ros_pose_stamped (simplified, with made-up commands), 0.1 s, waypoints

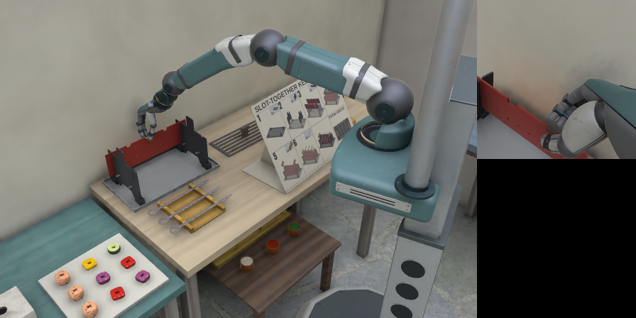R 818 63 135, 1 25 -97, 96 -29 -7, 21, tips 15 29 124, 21 65 126, 4 64 125. Base. Camera -146 1130 1042, 40 -70 -59, -88 -48 -2
pose: {position: {x: 0.8180, y: 0.0633, z: 0.1350}, orientation: {x: -0.799, y: -0.588, z: -0.078, w: 0.100}}
gripper: {position: 0.0205}
thumb: {thumb_x: 0.0146, thumb_y: 0.0290, thumb_z: 0.1242}
index: {index_x: 0.0207, index_y: 0.0647, index_z: 0.1257}
middle: {middle_x: 0.0044, middle_y: 0.0645, middle_z: 0.1249}
base: {forward: 0.0000, left: 0.0000, turn_left: 0.000}

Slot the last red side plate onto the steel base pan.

pose: {position: {x: 0.8131, y: 0.0553, z: 0.1595}, orientation: {x: -0.800, y: -0.586, z: -0.074, w: 0.105}}
gripper: {position: 0.0202}
thumb: {thumb_x: 0.0145, thumb_y: 0.0287, thumb_z: 0.1235}
index: {index_x: 0.0200, index_y: 0.0639, index_z: 0.1247}
middle: {middle_x: 0.0045, middle_y: 0.0653, middle_z: 0.1249}
